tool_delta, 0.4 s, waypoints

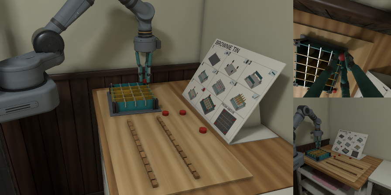R -7 394 1105, 0 100 0, 32 0 95, 25. Base. Camera 470, 0 41 91, 100 0 0

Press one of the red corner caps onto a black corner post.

R499500497500500500513 B500500500
